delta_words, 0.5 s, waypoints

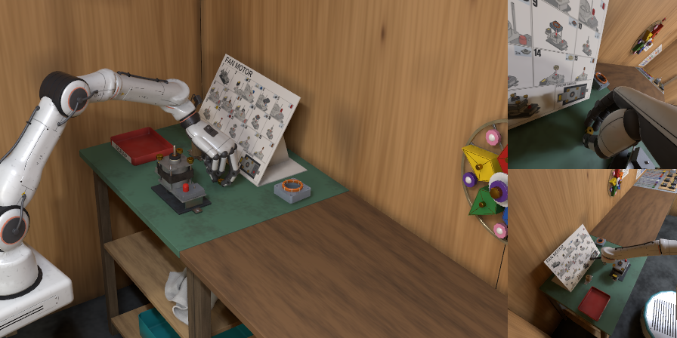R -83 1195 2051, 4 100 -1, 90 -4 -44, 15, tips 21 49 176, 34 84 177, 9 86 178, -14 61 79, -31 59 72. Camera 1217, 1 49 87, 100 -2 0

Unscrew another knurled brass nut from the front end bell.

R left 15 up 81 near 1 cw 1 open 21t500490500i500511501m500510500r500498512l501497510
